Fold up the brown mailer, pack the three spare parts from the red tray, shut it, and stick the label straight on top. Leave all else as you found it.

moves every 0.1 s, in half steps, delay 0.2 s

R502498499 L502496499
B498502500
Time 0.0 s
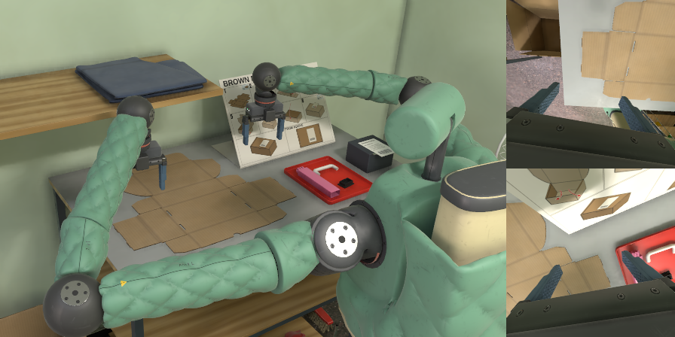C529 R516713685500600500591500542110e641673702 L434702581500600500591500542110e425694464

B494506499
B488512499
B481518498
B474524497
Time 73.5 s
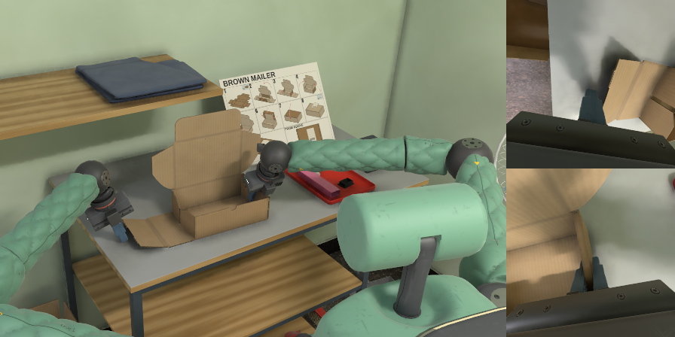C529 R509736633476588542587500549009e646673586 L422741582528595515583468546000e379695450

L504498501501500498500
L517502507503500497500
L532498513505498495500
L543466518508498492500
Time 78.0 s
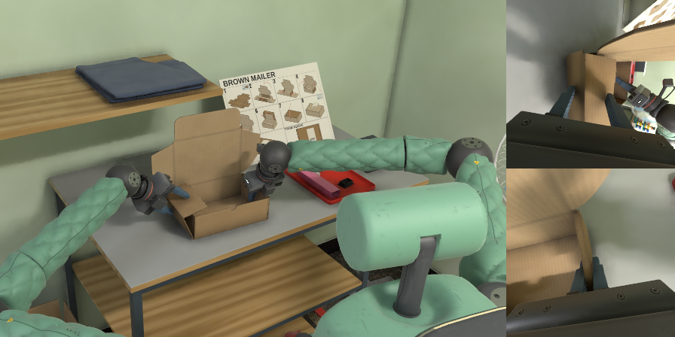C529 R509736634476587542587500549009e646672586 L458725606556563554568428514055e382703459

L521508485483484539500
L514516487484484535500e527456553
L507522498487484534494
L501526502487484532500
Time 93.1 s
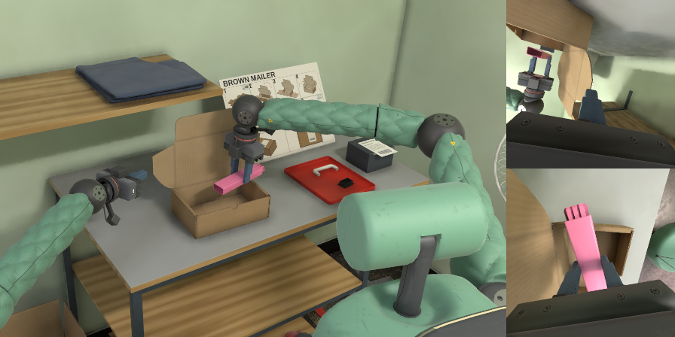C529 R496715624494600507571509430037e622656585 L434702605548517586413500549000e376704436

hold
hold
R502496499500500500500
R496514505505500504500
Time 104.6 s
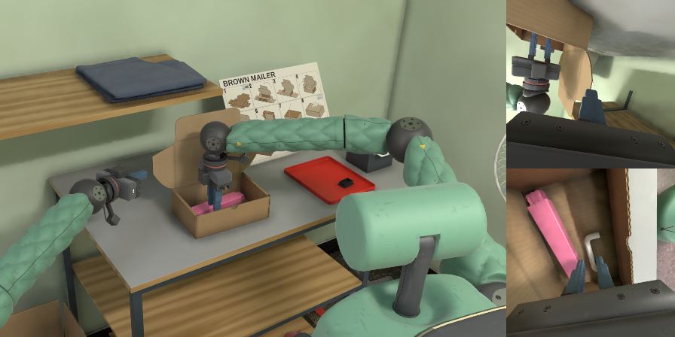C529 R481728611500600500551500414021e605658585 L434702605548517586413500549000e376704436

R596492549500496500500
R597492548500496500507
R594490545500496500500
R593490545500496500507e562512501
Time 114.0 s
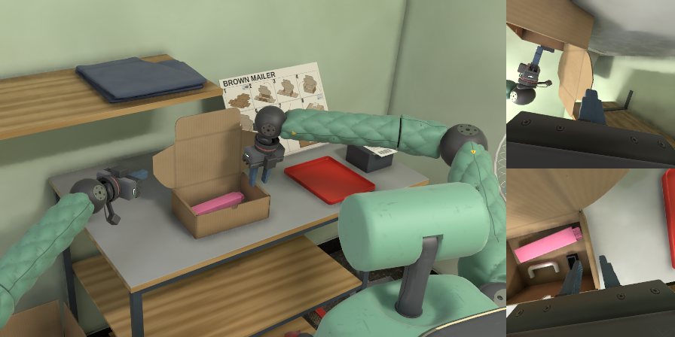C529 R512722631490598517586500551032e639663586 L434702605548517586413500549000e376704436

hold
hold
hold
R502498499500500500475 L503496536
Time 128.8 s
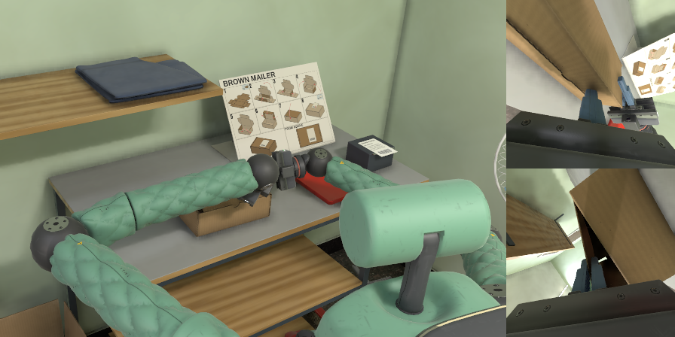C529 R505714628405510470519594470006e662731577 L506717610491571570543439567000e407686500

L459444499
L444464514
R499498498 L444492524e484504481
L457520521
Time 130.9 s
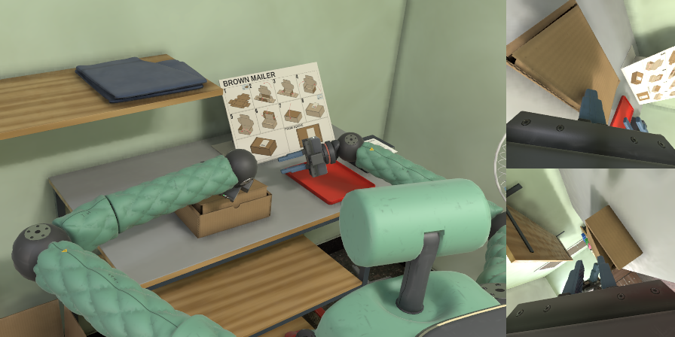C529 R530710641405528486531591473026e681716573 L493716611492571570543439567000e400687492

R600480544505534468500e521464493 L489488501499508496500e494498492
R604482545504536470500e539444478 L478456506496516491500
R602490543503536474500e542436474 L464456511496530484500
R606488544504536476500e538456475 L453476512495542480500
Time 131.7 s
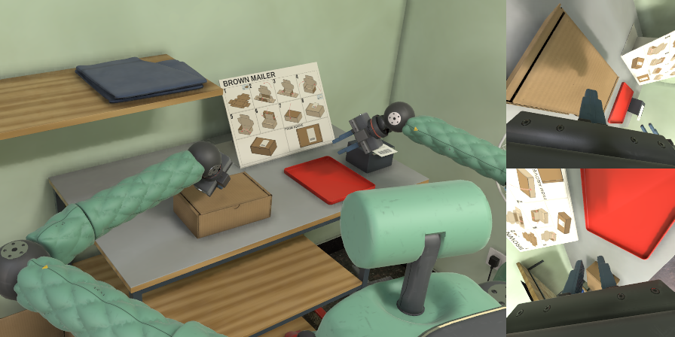C529 R574704662431565533549575456026e706689560 L484713613523573565552435555000e392689480

R602516543511534491500 L442482513496546476500
R600522542513534491500 L447486510496542478500
R602528543519534491500e523504477 L465490505498528485500
R599530540523532492500
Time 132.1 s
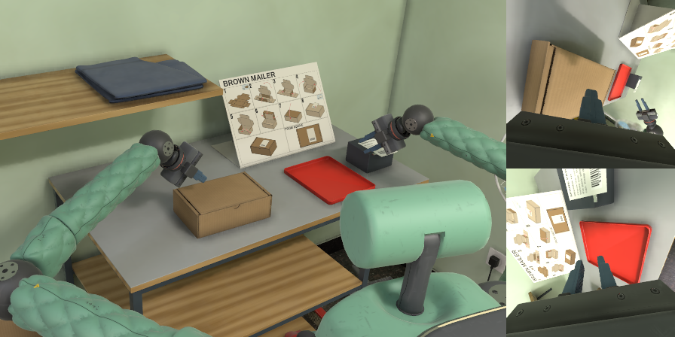C529 R597708672448567553543574448026e714688553 L472711617555568548555427540000e390699477

R601530540525534492500
R594530536522532494500
R556518522514520495500 L501498498500502500500
R517504507
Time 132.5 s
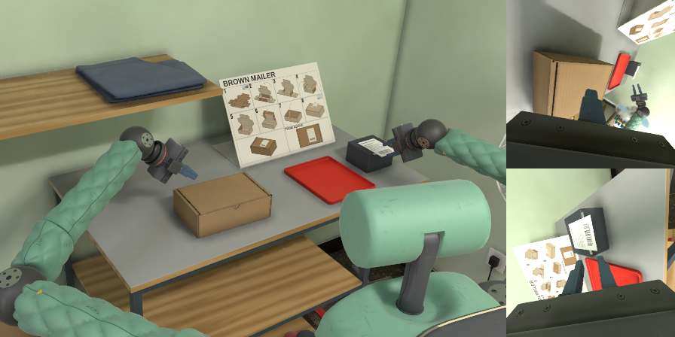C529 R619715682468560573535580450026e721689546 L467710618565564540555423534000e392702478

L499498498500500500500
hold
R499494496
hold
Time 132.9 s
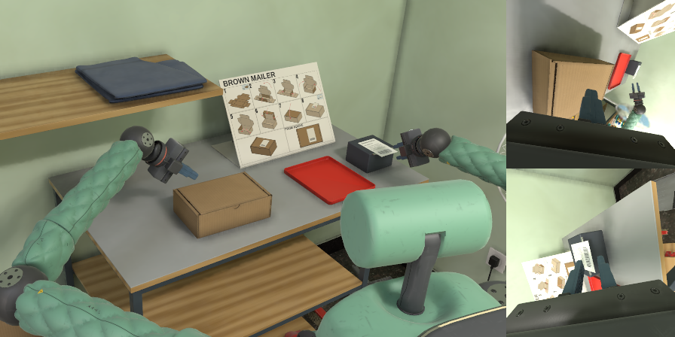C529 R627718685476556579532582452026e722691545 L467710618565564540555423534000e392703479

L497496497
hold
hold
hold
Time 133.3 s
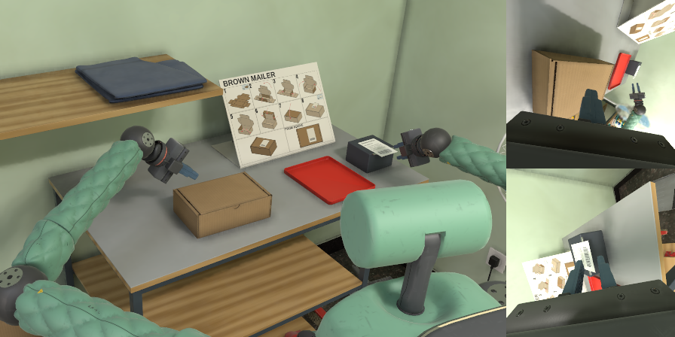C529 R627718685476556579532582452026e722691544 L467710618565565540555424534000e392702479

R487508525502500501508
R475520553
R469522554
R475510539
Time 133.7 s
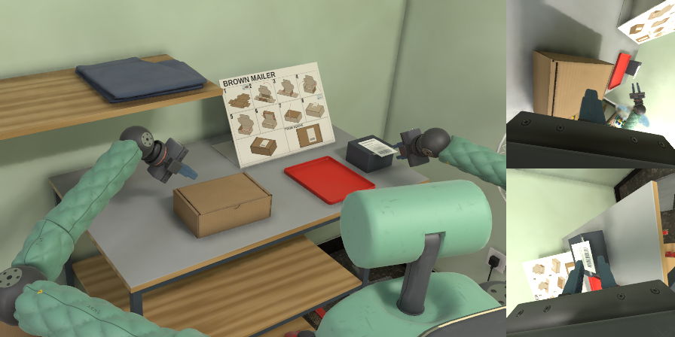C529 R626719687476555580532582453026e721691546 L467709618565565540555424534000e392702479

R487500517 L499496496
hold
hold
R501496496500500500466
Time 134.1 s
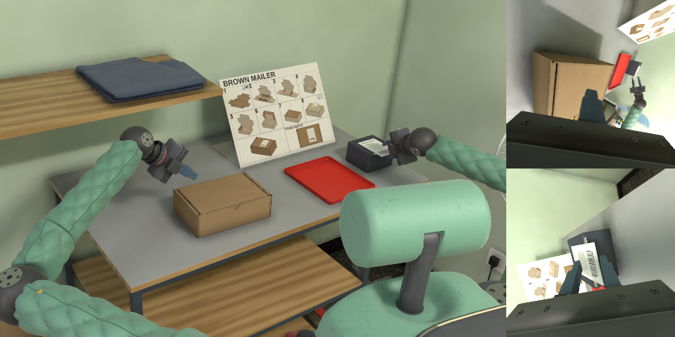C529 R621723696476555580532582453034e714693553 L467710618565565540555424534000e392702479

hold
hold
hold
hold
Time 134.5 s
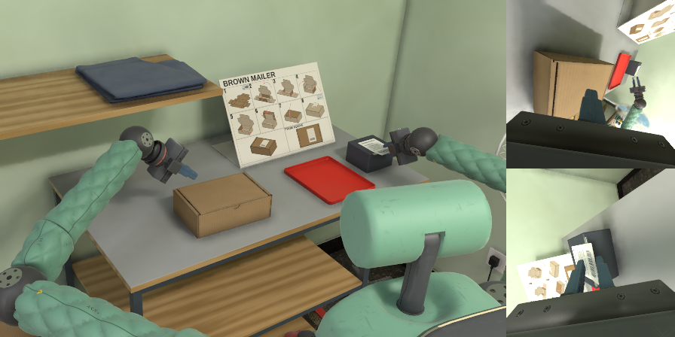C529 R621722696476555580532582453010e714693553 L467710618565565540555424534000e392702478

hold
hold
hold
R505486489e494488507
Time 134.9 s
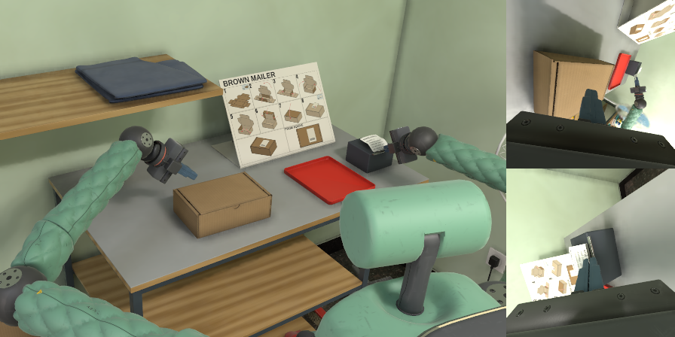C529 R621721696475554581531583454000e714693553 L467710618565564540555424534000e392703479

R509464484
R506430485
R496416491
R477406494
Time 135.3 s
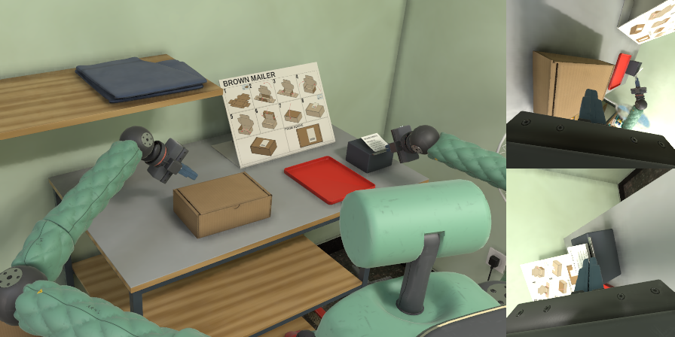C529 R622718695475554580531583453000e715691552 L467710618565565540555424534000e392703479

R457418490
R433448471 L499498498
R415478454502502501500e470494527
R408494443e470500527
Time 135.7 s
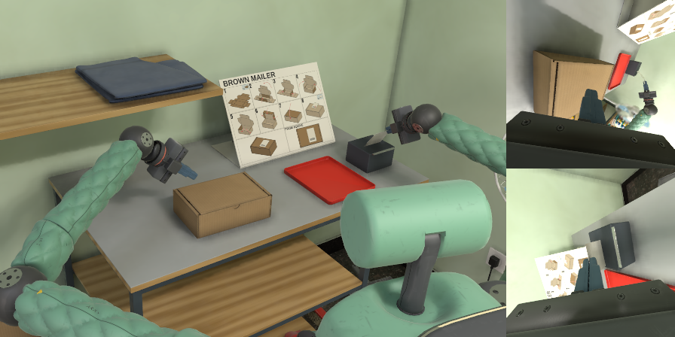C529 R618701694476555580532582453000e713687554 L467710618565564540555424534000e392702478

R408496441504502501500e467502528
R410498444e465500530
R408498443501500502500
R406498443501500502500
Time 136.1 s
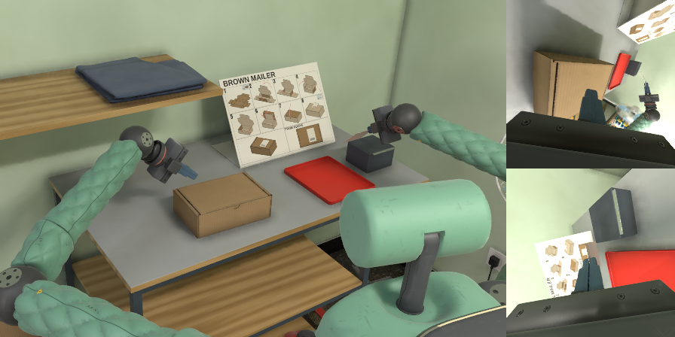C529 R599699683476554581531583453000e709686558 L467710618565564540555424534000e392702478

R406500443
R408496443504500501500
R408496443e441500540
R410498444502502501500e439496539 Le506504508
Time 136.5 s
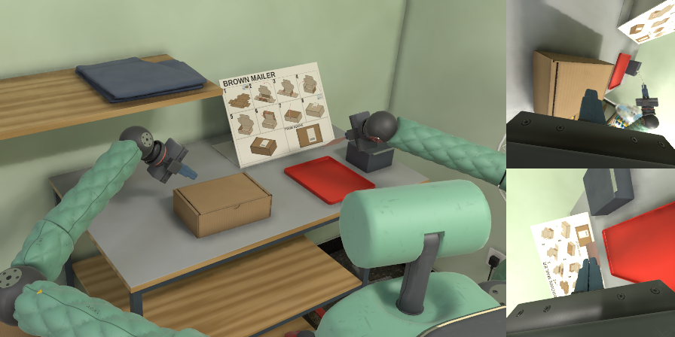C529 R579699671476553581529584454000e702686563 L467710618565565540555424534000e392702479

R406498443502502501500e434498542
R408498443
R410500444501500502500
R410498444
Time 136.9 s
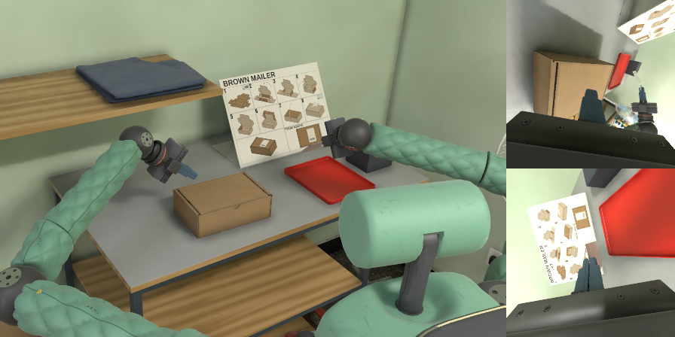C529 R560699659476551583528585456000e691685571 L467709618565564540555424534000e391702478

R410498444504502501500
R408498441e413496538
R406498441
R408496443501500502500
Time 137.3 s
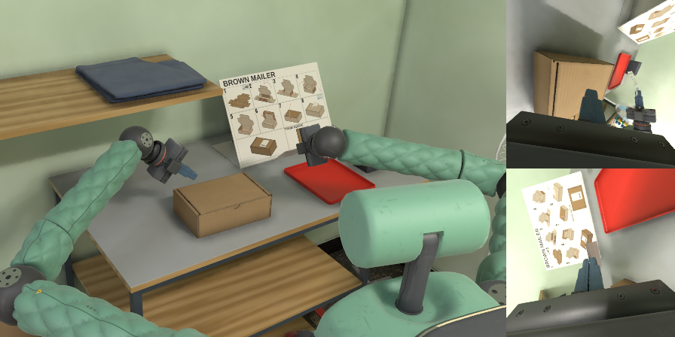C529 R543700649476550583527586456000e677686578 L467710618565564540555424534000e392702478

R410498444503502503500
R412500444
R410500444502500501500
R410498444502500501500e401498520
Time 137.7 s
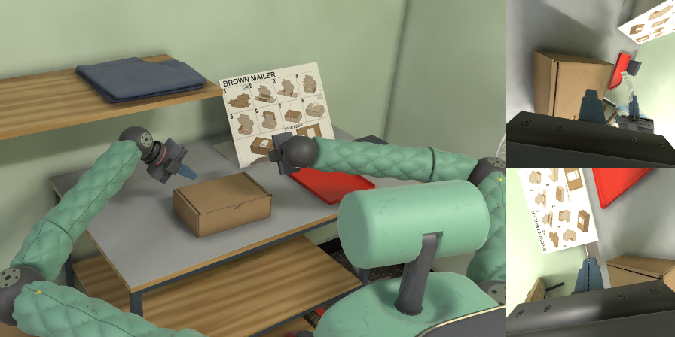C529 R520700636477548585526587458000e659684585 L467710618565564540555424534000e391702478

R410498444502502501500
R412498444501502502500
R417498446501500502500
R451496468
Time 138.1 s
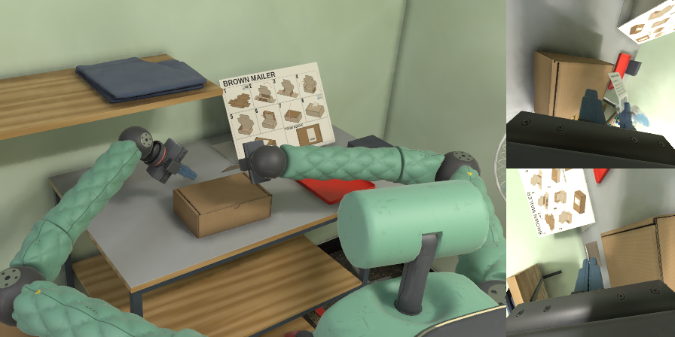C529 R501700624477547586525588459000e638683589 L466710618565564540555423534000e391702478

R485496487502500501500
hold
hold
hold
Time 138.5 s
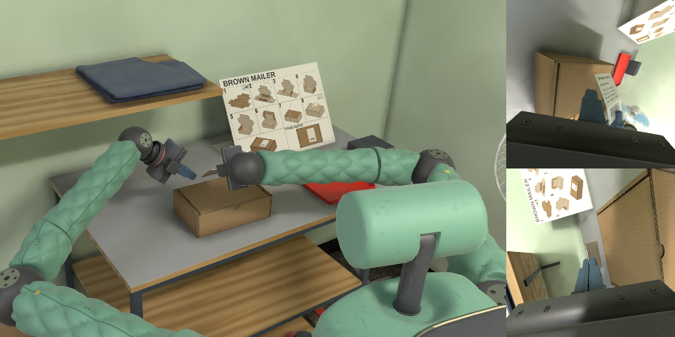C529 R489701617477546586524588459000e625683590 L466710618565564540555423534000e392702479

hold
hold
R504498501
hold
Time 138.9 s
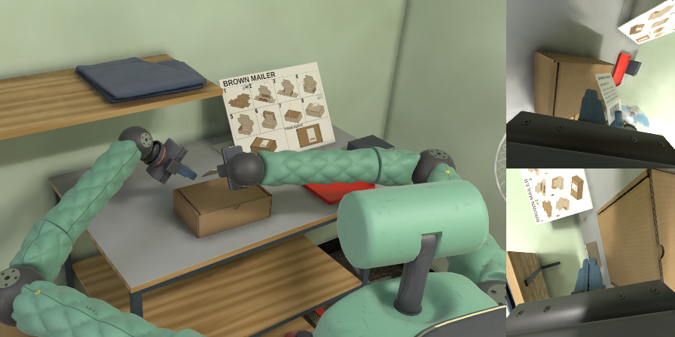C529 R489701617477545586524588460000e625683590 L466710617565564540555423534000e391702478

hold
R502496499
hold
R504506499 L509498505
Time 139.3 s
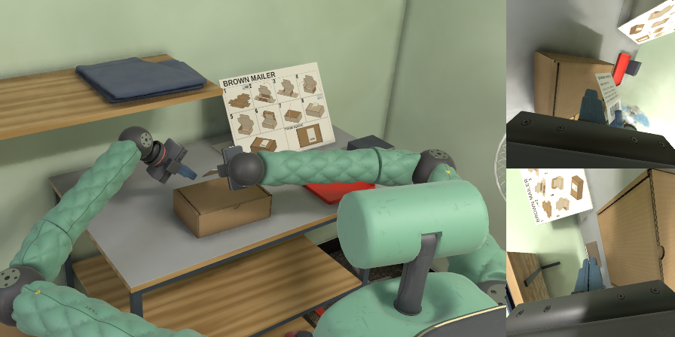C529 R489701617477545586524588460000e626683590 L466710618565564540555423534000e391702478

R507526498499498502500 L522502517
R510542494 L532504526
R514544487 L534504528
R514542481 L532504526500502500500e527504539
R512540478 L533504524
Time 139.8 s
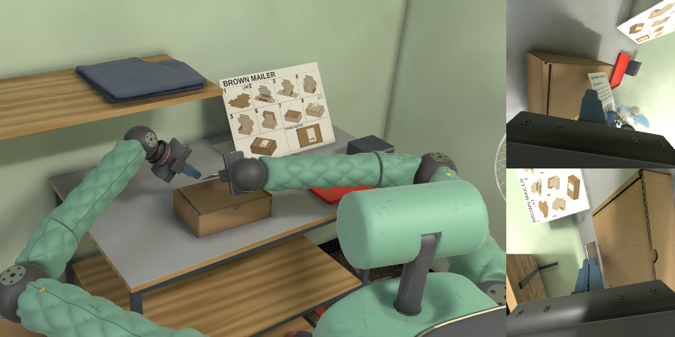C529 R490706617476545586524588460000e627686590 L470711621565564540555423534000e394703482

R511538482 L533502524
R508540488 L532504526
R505528495 L529514523
R503512497 L528532518
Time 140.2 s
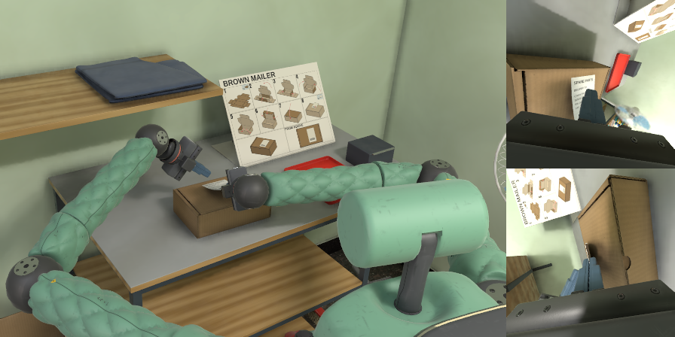C529 R492714613476545586524588460000e629691590 L476712626566564539555423533000e398702489

L520542512
L513538504
L504524499
hold
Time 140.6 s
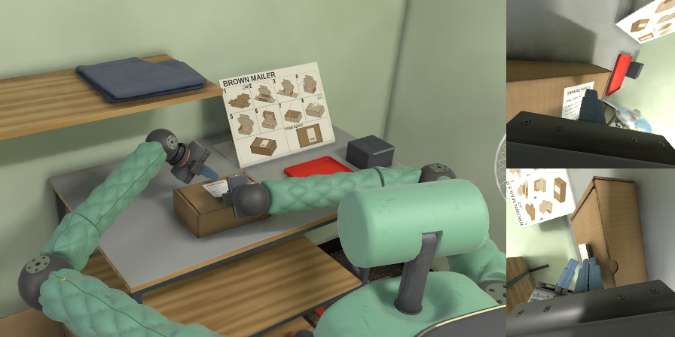C529 R493720612476545586524588460000e629694590 L482719631566564539555423533000e402706493

hold
R502498499
hold
R502494501
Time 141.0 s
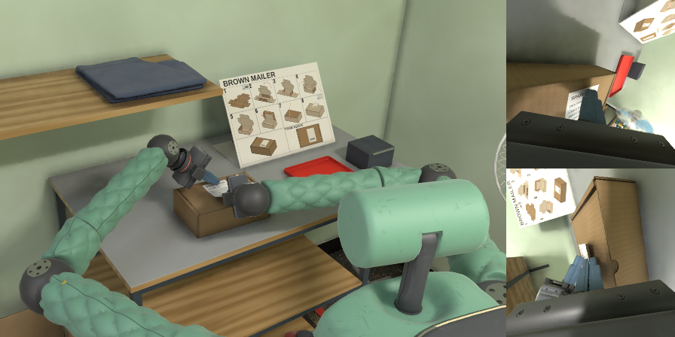C529 R493719612476545586524588460000e629694590 L482721631566564539555423533000e402707493

R499488502
R499488502500500500516
hold
R502496501 L502502499
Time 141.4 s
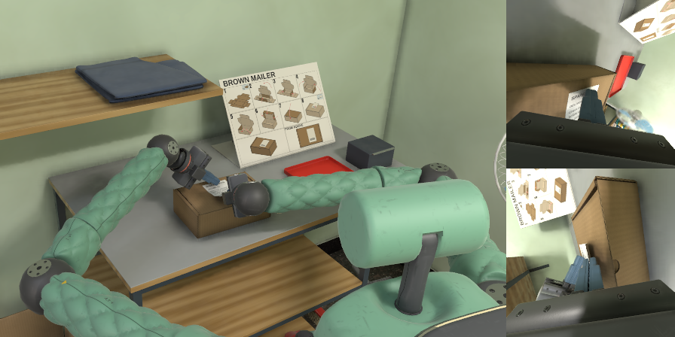C529 R493719612476545586524588460000e629693590 L482721631566564539555423533000e402708493

Le508504508
hold
hold
R507494491
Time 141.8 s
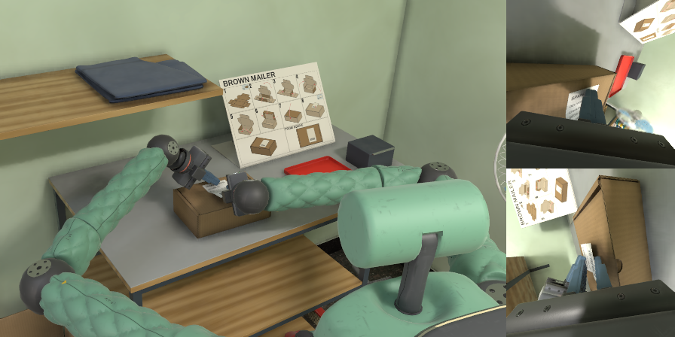C529 R492718613476545586524588460016e629693590 L482721631566564539555423533000e402707493

R512486478
R520484464499494504503
R527490454495482509500
R530498450492474512500
